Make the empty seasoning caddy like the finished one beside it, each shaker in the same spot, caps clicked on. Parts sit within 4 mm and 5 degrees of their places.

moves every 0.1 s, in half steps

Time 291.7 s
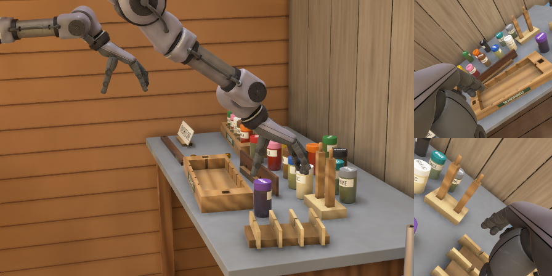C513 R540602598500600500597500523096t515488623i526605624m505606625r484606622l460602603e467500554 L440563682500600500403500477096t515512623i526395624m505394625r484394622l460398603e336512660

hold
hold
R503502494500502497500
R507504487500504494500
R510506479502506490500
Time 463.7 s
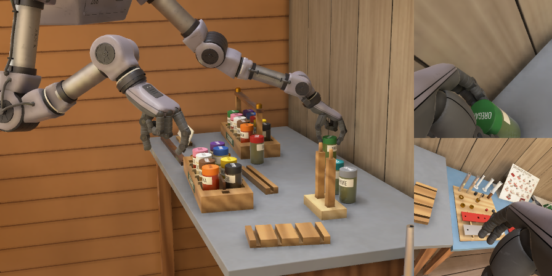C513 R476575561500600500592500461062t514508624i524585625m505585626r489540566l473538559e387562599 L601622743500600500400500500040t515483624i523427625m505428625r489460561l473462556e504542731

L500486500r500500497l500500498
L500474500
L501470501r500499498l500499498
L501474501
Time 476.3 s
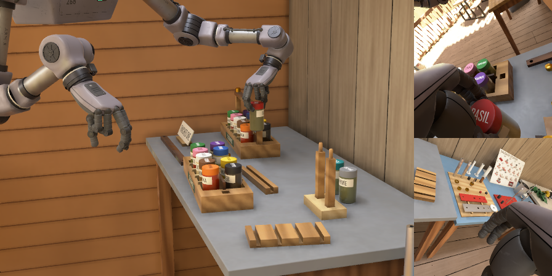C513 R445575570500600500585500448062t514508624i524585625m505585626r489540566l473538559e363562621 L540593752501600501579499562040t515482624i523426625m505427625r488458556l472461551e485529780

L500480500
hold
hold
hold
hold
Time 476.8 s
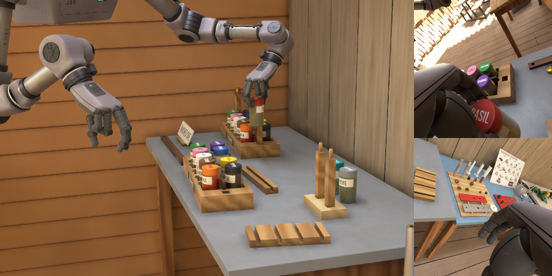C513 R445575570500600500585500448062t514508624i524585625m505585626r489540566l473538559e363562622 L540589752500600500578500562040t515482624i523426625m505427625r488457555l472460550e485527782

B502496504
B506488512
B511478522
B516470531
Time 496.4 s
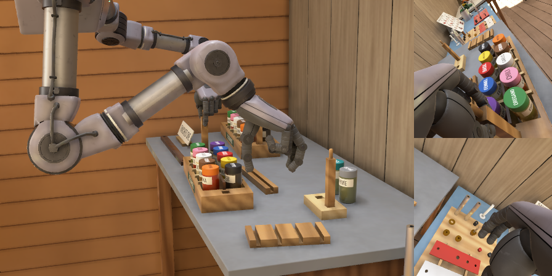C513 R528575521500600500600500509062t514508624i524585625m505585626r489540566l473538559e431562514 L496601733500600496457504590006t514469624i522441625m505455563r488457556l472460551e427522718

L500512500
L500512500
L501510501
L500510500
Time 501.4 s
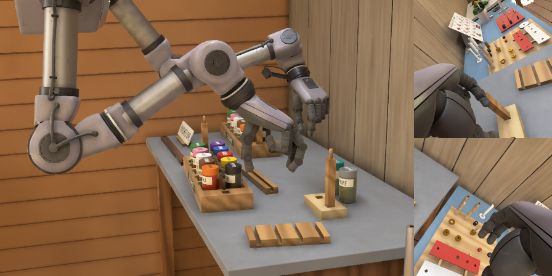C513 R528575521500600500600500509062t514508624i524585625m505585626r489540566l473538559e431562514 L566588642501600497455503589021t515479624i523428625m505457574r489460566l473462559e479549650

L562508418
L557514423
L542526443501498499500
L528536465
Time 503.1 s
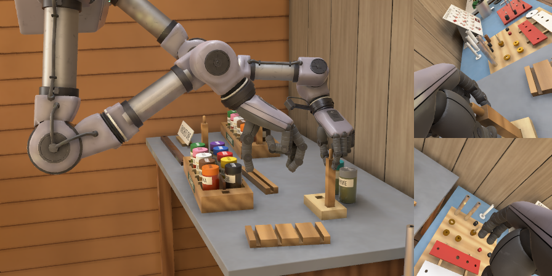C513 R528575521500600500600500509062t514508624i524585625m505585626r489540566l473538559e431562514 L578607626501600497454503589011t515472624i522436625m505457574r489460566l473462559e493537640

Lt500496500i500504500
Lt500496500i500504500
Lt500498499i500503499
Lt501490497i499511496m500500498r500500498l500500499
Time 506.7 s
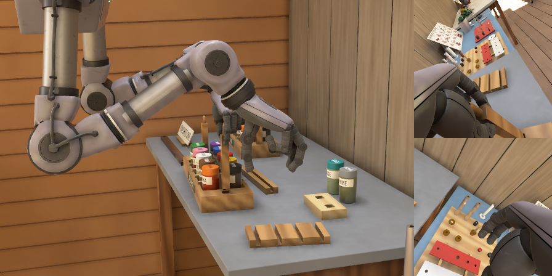C513 R528575521500600500600500509062t514508624i524585625m505585626r489540566l473538559e431562514 L510594643501600497457503590005t515468624i522440625m505455563r488457556l472460551e425564655

L501510499
L500512500
L500512500
L500512500
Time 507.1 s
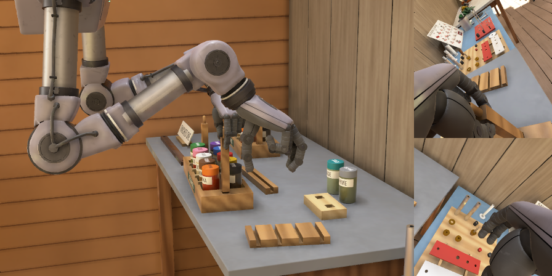C513 R528575521500600500600500509062t514508624i524585625m505585626r489540566l473538559e431562514 L510596643500600497455502589005t515468624i522440625m505455563r488457556l472460551e425564654

L500510500
L500510500
L500512500
L500512500
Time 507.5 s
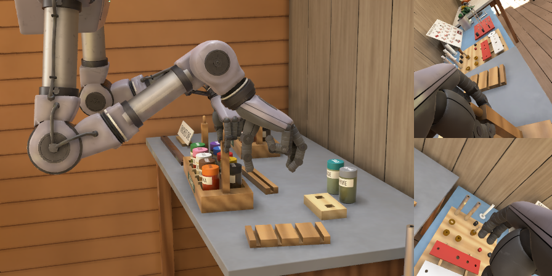C513 R528575521500600500600500509062t514508624i524585625m505585626r489540566l473538559e431562514 L510598643500600497455503589005t515468624i522440625m505455563r488457556l472460551e425564653

L500510500
L500510500
L500512500
L500512500
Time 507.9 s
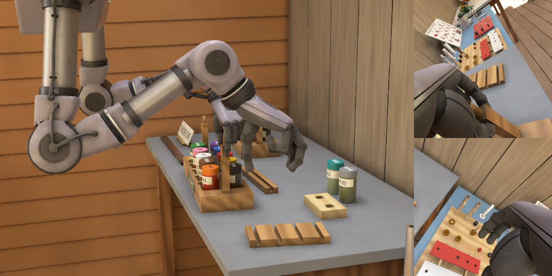C513 R528575521500600500600500509062t514508624i524585625m505585626r489540566l473538559e431562514 L511601643500600497455502589005t515468624i522440625m505455563r488457556l472460551e424564653

L500510500
L500510500
L500510500
L500512500
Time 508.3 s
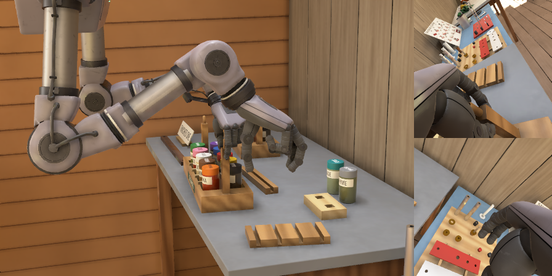C513 R528575521500600500600500509062t514508624i524585625m505585626r489540566l473538559e431562514 L511604643500600497455503589005t515468624i522440625m505455563r488457556l472460551e424564653

L500512500
L500512500
L500510500
hold
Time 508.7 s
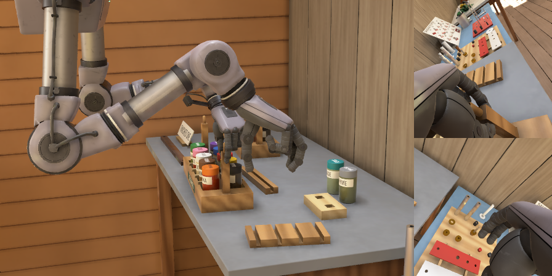C513 R528575521500600500600500509062t514508624i524585625m505585626r489540566l473538559e431562514 L511606643500600497455503589005t515468624i522440625m505455563r488457556l472460551e424564652

hold
hold
hold
L500500500
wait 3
Lt503489497i499511496
Lt500499500i500501500
Lt500501500i500499500
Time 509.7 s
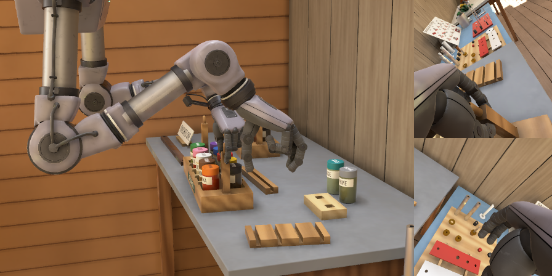C513 R528575521500600500600500509062t514508624i524585625m505585626r489540566l473538559e431562514 L511606643500600497455502589006t515469624i522439625m505455563r488457556l472460551e424564652

hold
Lt500501500i500500499
Li500499500
Lt500504500i500496500
Lt501509500i501491501m500501505r500502504l500501504
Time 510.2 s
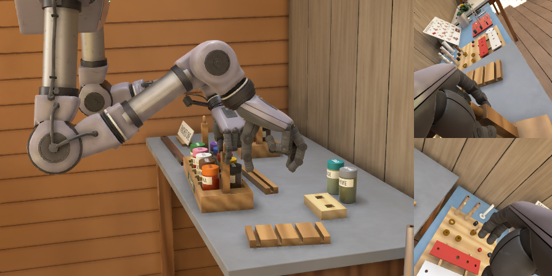C513 R528575521500600500600500509062t514508624i524585625m505585626r489540566l473538559e431562514 L511606643500600497455502589012t515473624i522435625m505455563r488457556l472460551e424564652

Lt501507500m500501506r500501505l501502505
Lt500504500m500500506r500501505l501502506
Li500499500m500500506r500501505l500501505
Lm500500505r500501504
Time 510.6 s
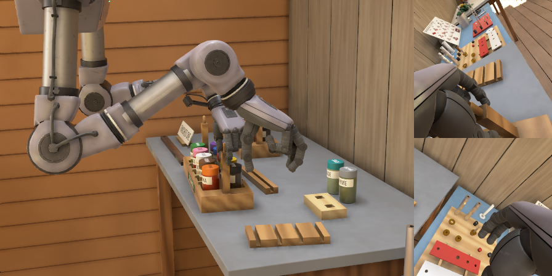C513 R528575521500600500600500509062t514508624i524585625m505585626r489540566l473538559e431562514 L511606643500600497455502589021t515478624i523429626m505456570r489459562l473463558e424564652

L499486501r500501503
L499458501m500500502l500500501
L500434500r500500501
L501424499r500500501
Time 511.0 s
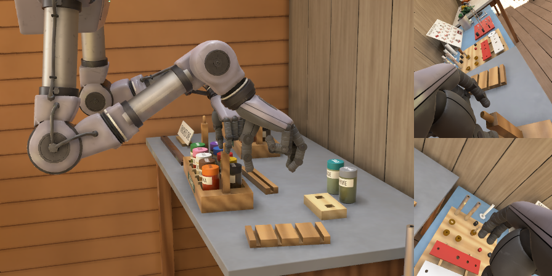C513 R528575521500600500600500509062t514508624i524585625m505585626r489540566l473538559e431562514 L510598643501600498455502589021t515478624i523429626m505456574r489460565l473463559e424564654

L500432500500500500500
L500448500
L500468500
hold
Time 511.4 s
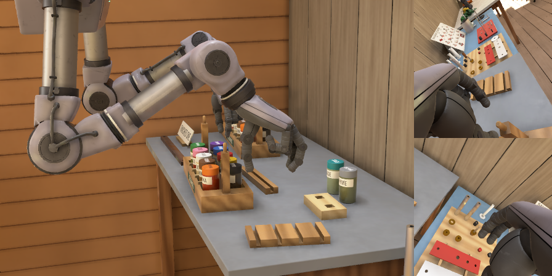C513 R528575521500600500600500509062t514508624i524585625m505585626r489540566l473538559e431562514 L510587643501600498455502589021t515478624i523429626m505456574r489460566l473463560e427564656

hold
hold
B499502501
B495511505
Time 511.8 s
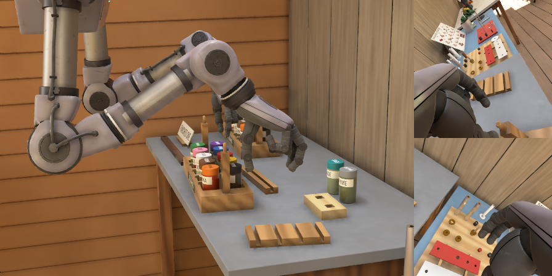C513 R528575522500600500600500509062t514508624i524585625m505585626r489540566l473538559e431562514 L510587643501600497455503589021t515478624i523429626m505456574r489460566l473463560e427564656

B488523510
B482536516
B477545520
B473551523
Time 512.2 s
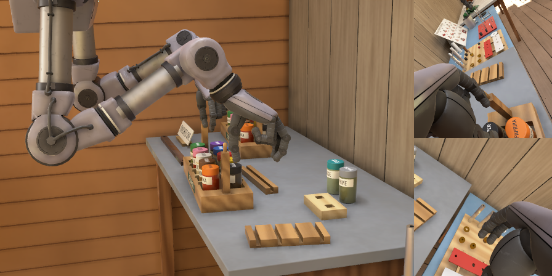C513 R521575542500600500599500514062t514508624i524585625m505585626r489540566l473538559e426562527 L498587662501600498451503587021t515478624i523429626m505456574r489460566l473463560e416564669

B471556525
B471556525
B473552524
B476545521
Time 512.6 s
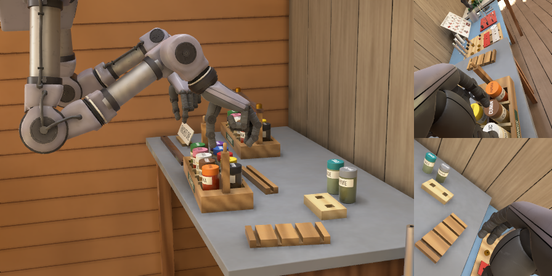C513 R510575571500600500598500521062t514508624i524585625m505585626r489540566l473538559e416562549 L478587690501600498444502583021t515478624i523429626m505456574r489460566l473463560e396564690

B482535516
B488525511
B495511505
hold
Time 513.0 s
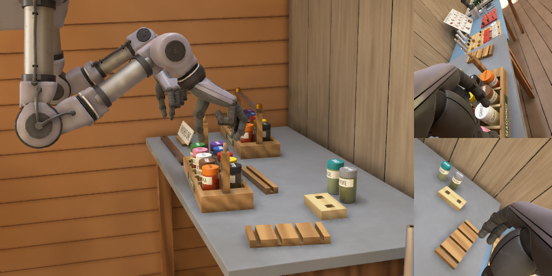C513 R505576582500600500597500524062t514508624i524585625m505585626r489540566l473538559e411562560 L469587699501600498442502581021t515478624i523429626m505456574r489460566l473463560e385564699

hold
hold
hold
hold
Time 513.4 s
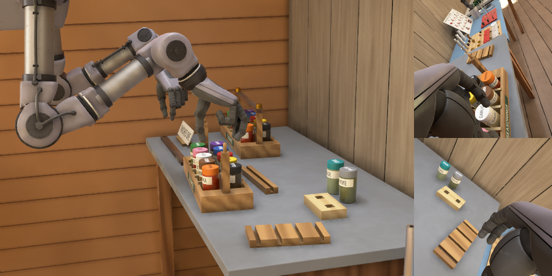C513 R505575581500600500597500524062t514508624i524585625m505585626r489540566l473538559e411562559 L470587699501600498442502582021t515478624i523429626m505456574r489460566l473463560e386564699

hold
Lt500501500i500499500
Lt500506501i501492501m500500508
Lt500517502i502481502m500492528
Lt500526500i503472499m500466545
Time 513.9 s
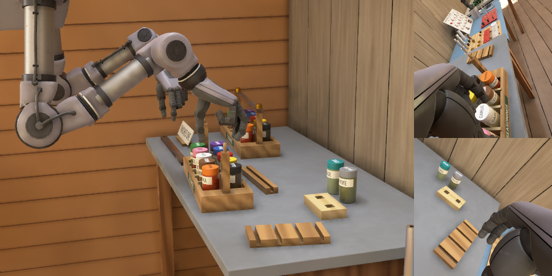C513 R505575581500600500597500524062t514508624i524585625m505585626r489540566l473538559e411562559 L470587699501600498442502582042t515491626i524414628m505453596r489460566l473463560e386564699

Lt500526498i502476497m500444539
Lm500455520
Lm500473503
Lm500487499
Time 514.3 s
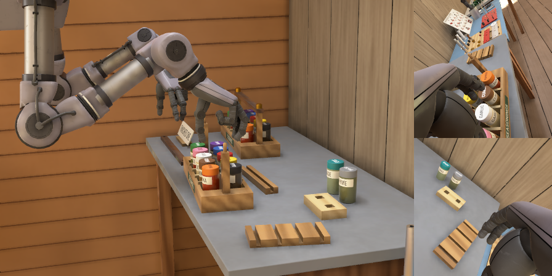C513 R505575581500600500597500524062t514508624i524585625m505585626r489540566l473538559e411562559 L470587699501600498442502582096t515511623i526395624m505399626r489460566l473463560e386564699

hold
hold
hold
L498508538500488500500t500493501i500502501m500503500
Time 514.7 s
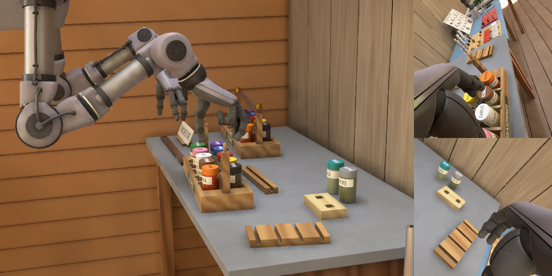C513 R505575581500600500597500524062t514508624i524585625m505585626r489540566l473538559e411562559 L470587699501600497442503581096t515511623i526395624m505394625r489460566l473463560e386564699

L496518576500474500500t500490501i499506501m500507500
L492522605501464501500t500488501i499509501m500510500
L495524607500462500500t500489500i499510500m500511500
L495526610500462500500t500489500i499509500m500510500
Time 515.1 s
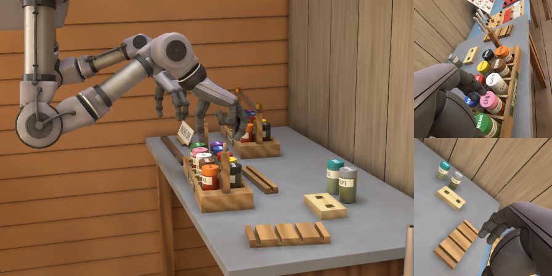C513 R505575581500600501597500524062t514508624i524585625m505585626r489540566l473538559e411562559 L469592720500600498423502564074t515496624i525407626m505406625r489460566l473463560e375556722

L495524610501462499500t500489500i499509500m500510500
L495524610501462499500i499510500m500510500
L495524610500462500500t500494500i499510500m500511500
L495524613500460500500i499510500m500510500
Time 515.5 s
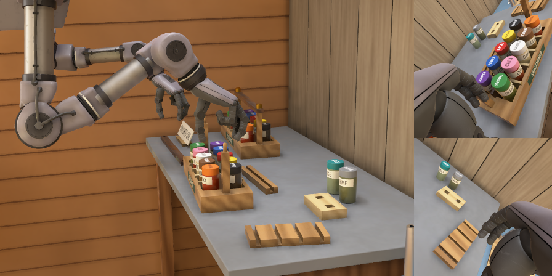C513 R505575581500600501597500524062t514508624i524585625m505585626r489540566l473538559e411562559 L468597743500600498409501541052t515486624i524419626m505420625r489460566l473463560e368543740

L495524610503462500500t500497500i500504500m500505500
L494526612503462500500t500497500i500504500m500503500
L494526612503462500500t500497500m500502500
L495524610503462500500t500496499i500504499m500503499r500500499
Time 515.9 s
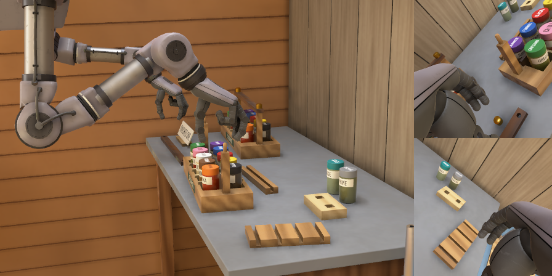C513 R505575581500600500597500524062t514508624i524585625m505585626r489540566l473538559e411562559 L467602766500600499401500515043t515483624i523424626m505424625r489460566l473463560e367536747

L495524610503462500500t500499500i500501500m500501500r500501500
L496524609503462500500r500501500
L495526607503462500500i500499500r500500501
L497530598503464500500r500499500
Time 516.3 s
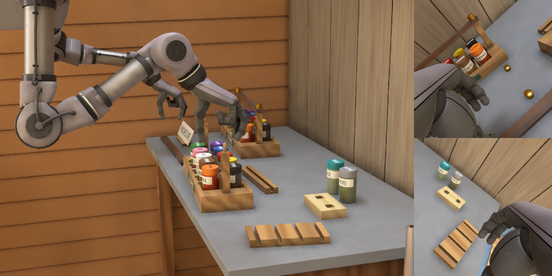C513 R505575581500600500597500524062t514508624i524585625m505585626r489540566l473538559e411562559 L466607789500600499401500488042t515482624i523425625m505425625r489460566l473463560e373536749

L497538583503470500500
L496552557501480501500
L498566530500490500500
L501572510501496499500
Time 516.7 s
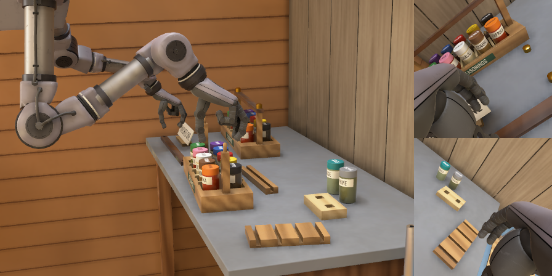C513 R505575581500600500597500524062t514508624i524585625m505585626r489540566l473538559e411562559 L465617799500600499403500476042t515482624i523425625m505425625r489460566l473463560e383541746

L500568503503498500500
L500556500
L500536500
L500518500
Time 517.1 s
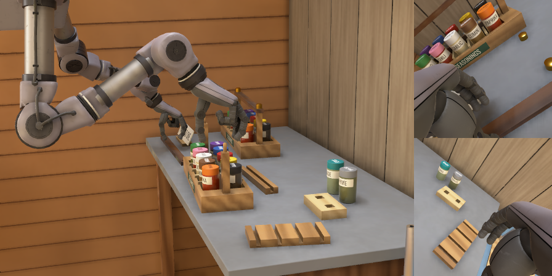C513 R505575581500600500597500524062t514508624i524585625m505585626r489540566l473538559e411562559 L465629799500600500403500475042t515482624i523425625m505425625r489460566l473463560e391545742

hold
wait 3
L501500499
hold
hold
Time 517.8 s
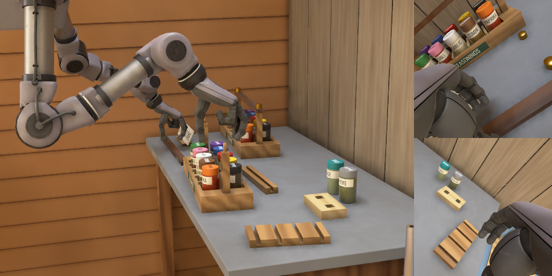C513 R505575581500600500597500524062t514508624i524585625m505585626r489540566l473538559e411562559 L466629799500600500403500475042t515482624i523425625m505425625r489460566l473463560e391546742

hold
L503516500t500496500i500503500m500503500
L503532500t500495500i500505500m500505500
L501538499t500495500
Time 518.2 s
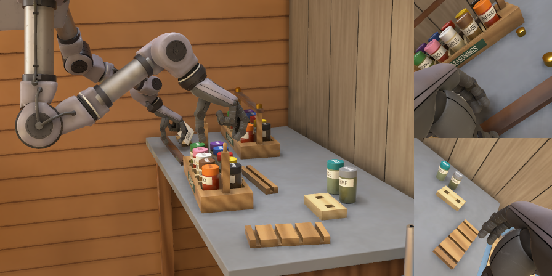C513 R505575581500600500597500524062t514508624i524585625m505585626r489540566l473538559e411562559 L466633799500600500403500475035t515479624i523429625m505429625r489460566l473463560e394546741

L499536501t500496500i500505500m500505500
L499530501t500496500i500504500m500505500
L500520500t500496500i500505500m500505500
Lt500495500i500505500m500505500
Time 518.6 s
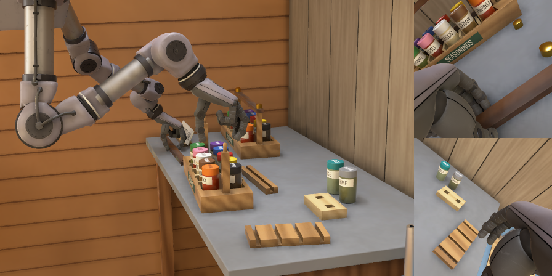C513 R505575581500600500597500524062t514508624i524585625m505585626r489540566l473538559e411562559 L466639799500600500403500475025t515474625i522434625m505434625r489460566l473463560e401546740

L500504500t500495500i500505500m500505500
Lt500499500i500501500m500501500
Lt501488497i500505499m500505498r500500499l500500499
Lt502476492i499510496m500510495r500500497l500500497
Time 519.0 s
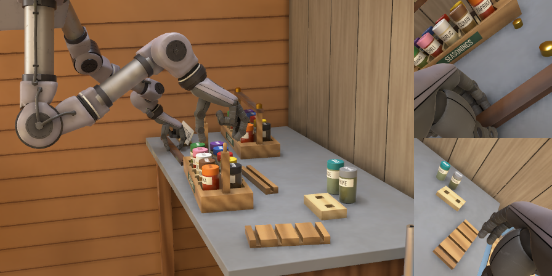C513 R505575581500600500597500524062t514508624i524585625m505585626r489540566l473538559e411562559 L466639799500600500403500475022t515472625i522436625m505436625r489460565l473463559e402546740

Lt503468487i499515494m500514493
Lt503470488r500500497l500500497
Lt504470488i499516495m500515494r500500497
L501496501l500500498
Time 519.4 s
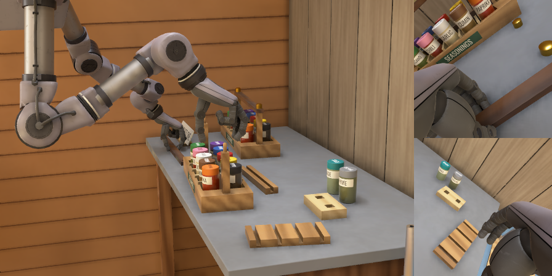C513 R505575581500600500597500524062t514508624i524585625m505585626r489540566l473538559e411562559 L466639799500600500403500475020t515471624i522436625m505436625r489460561l473463555e402546740

L501482501r500500497l500500498
L500462503
L499434501m500516493r500499497l500499498
L499412501
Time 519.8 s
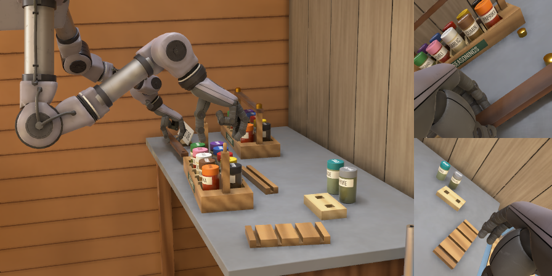C513 R505575581500600500597500524062t514508624i524585625m505585626r489540566l473538559e411562559 L466629799500600501403500475020t515471624i522436625m505436625r488459558l473462553e393546741

L500398500
L500390500r500499498l500499499
L500386500
L501390501
